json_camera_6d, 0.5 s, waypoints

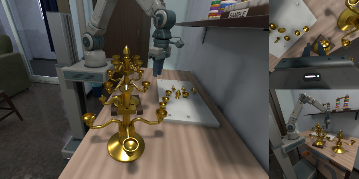R 107 -78 615, -5 89 46, -68 31 -66, 25. Base. Camera 439, 3 -89 -45
{"arm": {"position": [0.107, -0.078, 0.615], "rotation": [0.727, 0.349, -0.591, -0.685, 0.307, -0.661], "gripper": 0.025}, "base": [0.000, 0.000, 0.000]}

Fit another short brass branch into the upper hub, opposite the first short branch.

{"arm": {"position": [0.177, -0.065, 0.746], "rotation": [0.219, 0.491, -0.843, -0.975, 0.068, -0.214], "gripper": 0.025}, "base": [0.000, 0.000, 0.000]}
